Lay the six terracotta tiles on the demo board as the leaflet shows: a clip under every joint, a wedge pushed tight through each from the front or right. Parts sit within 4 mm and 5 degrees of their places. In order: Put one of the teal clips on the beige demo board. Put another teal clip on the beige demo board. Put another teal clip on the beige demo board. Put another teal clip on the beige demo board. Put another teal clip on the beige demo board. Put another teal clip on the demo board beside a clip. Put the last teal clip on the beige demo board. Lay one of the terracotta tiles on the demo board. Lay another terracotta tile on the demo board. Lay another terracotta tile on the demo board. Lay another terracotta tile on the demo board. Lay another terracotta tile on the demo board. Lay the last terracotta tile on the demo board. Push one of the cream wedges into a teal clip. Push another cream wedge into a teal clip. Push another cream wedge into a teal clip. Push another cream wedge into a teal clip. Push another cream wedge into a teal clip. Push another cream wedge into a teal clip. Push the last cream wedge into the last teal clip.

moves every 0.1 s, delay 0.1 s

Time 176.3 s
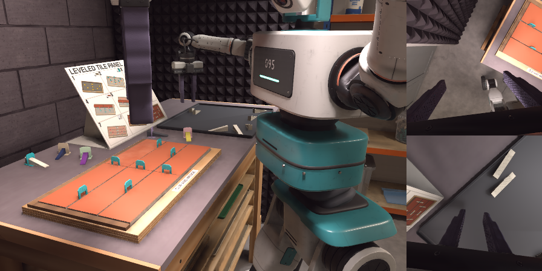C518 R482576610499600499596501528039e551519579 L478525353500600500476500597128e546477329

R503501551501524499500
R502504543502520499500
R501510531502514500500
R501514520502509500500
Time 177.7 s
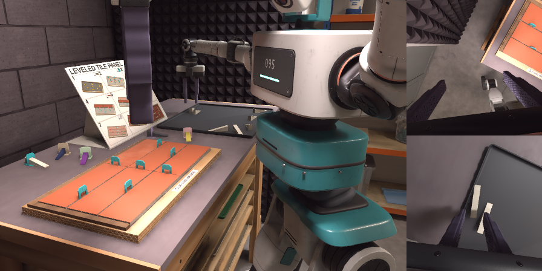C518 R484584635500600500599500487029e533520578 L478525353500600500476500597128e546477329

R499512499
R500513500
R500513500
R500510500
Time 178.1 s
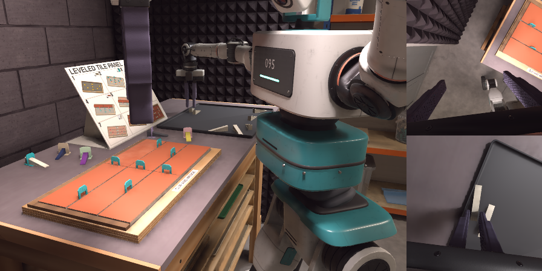C518 R484590635500600500599500487020e533521578 L478525353500600500476500597128e546477329

R500506500
hold
hold
R500500500500500500479
hold
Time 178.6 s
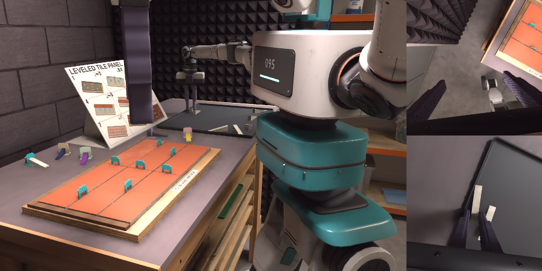C518 R484591635500600500599500487020e533521578 L478525353500600500476500597128e546477329

hold
hold
R500499500
R500496500
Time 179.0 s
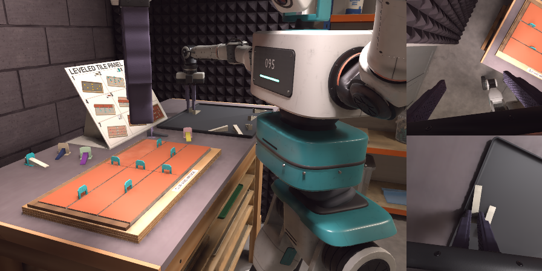C518 R484591635500600500599500487014e533521578 L478525353500600500476500597128e546477329

R500492500
R500485500
R500479500
R500476500
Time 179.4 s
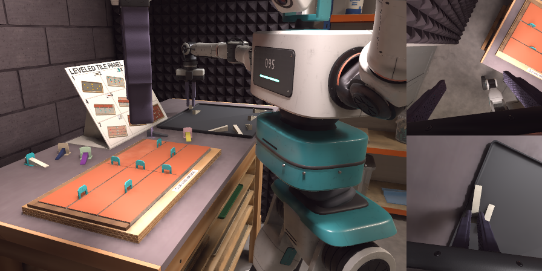C518 R484585635500600500599500487014e533520578 L478525353500600500476500597128e546477329

R500477500
R500483500
R500490500
R500496500
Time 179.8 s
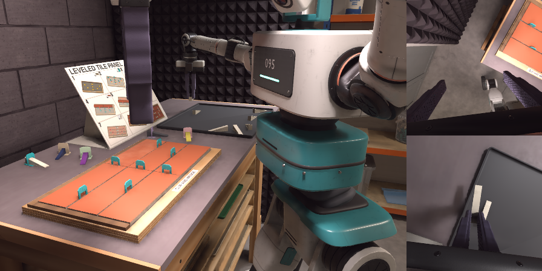C518 R484577635500600500599500487014e532520578 L478525353500600500476500597128e546477329

hold
hold
R499500495500497500500
R498500487500493500500
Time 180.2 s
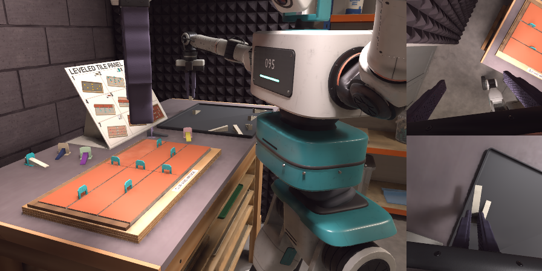C518 R484577634500600500599500489014e533519578 L478525353500600500476500597128e546477329

R497500475500487500500e525501504
R496500463500482500500e528502504
R494500451499476500500
R493500443499472500500
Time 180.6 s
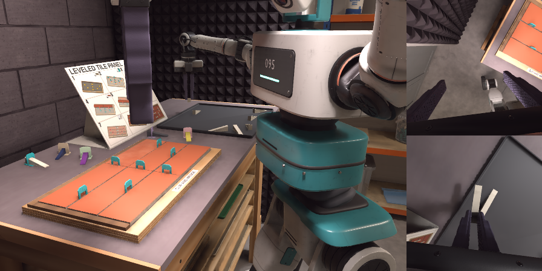C518 R482577619500600501599500517014e545519579 L478525353500600500476500597128e546477329

R492500440498470500500
R491500440498470499500e508502500
R490500440499470499500e503503500
R489499440499470500500e499501500
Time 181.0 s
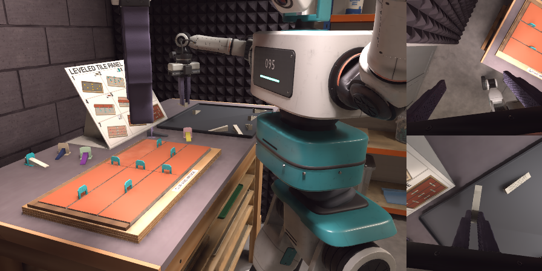C518 R478577592500600501581499559014e551520579 L478525353500600500476500597128e546477329

R489499440498469500500e492503501
R488500440498469500500
R487500440499470500500
R486500440499470500500
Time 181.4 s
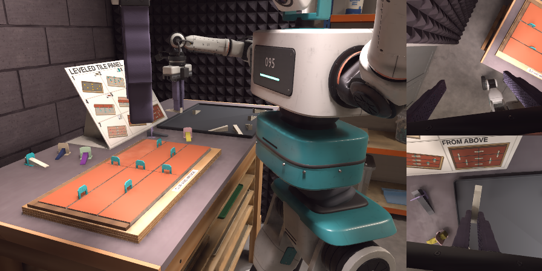C518 R473577565500600501546499589014e546520579 L478525353500600500476500597128e546477328

R486499441499470500500
R486500441499470500500
R485500441499470500500
R485500442499470500500
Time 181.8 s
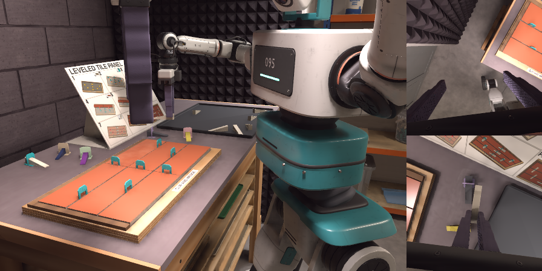C518 R466577539500600500500500600014e530521577 L478525353500600500476500597128e546477328

R485500442500470500500
R484500442500470500500
R483500442499470500500
R482500442499470500500
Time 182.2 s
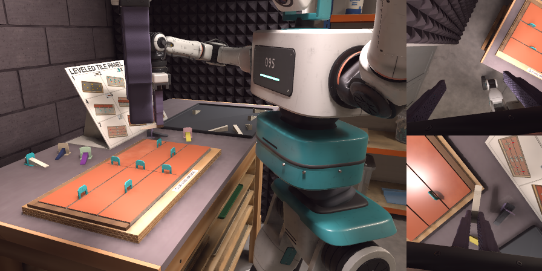C518 R459577513501600501455500589014e507523568 L478525353500600500476500597128e546477328

R482500443499470501500
R482500443499471501500e457499464
R482499445499472501500
R482499449499474501500
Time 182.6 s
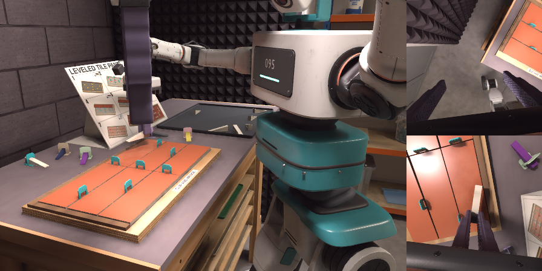C518 R451577488500600501420500560014e487523552 L478525353500600500476500597128e546477329

R486501459499479500500
R490504471500484500500
R494510484499491501500
R497515493499496501500
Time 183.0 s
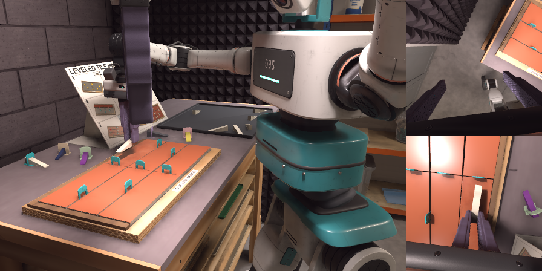C518 R446579474500600500407500538014e479524540 L478525353500600500476500597128e546477329

R499514498
R500510499
R500505500
hold
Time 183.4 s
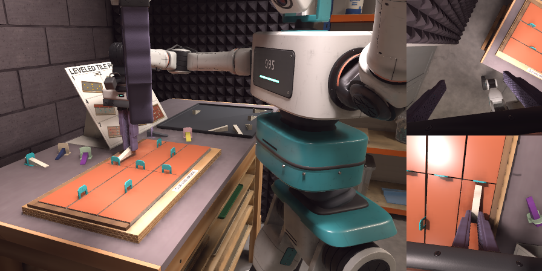C518 R446583473500600500407500537014e479526540 L478525353500600500476500597128e546477329

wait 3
R500501500
R499502499
R499502497
R498501495
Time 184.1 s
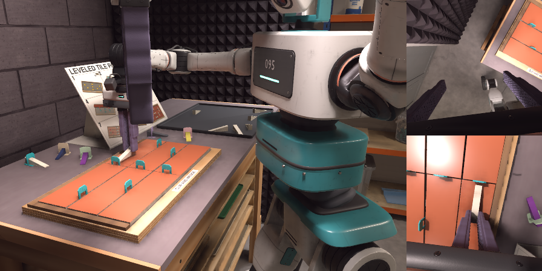C518 R446584473500600500407500537014e479526539 L478525353500600500476500597128e546477329

R498501495
R498500495
R498500495
R498500495
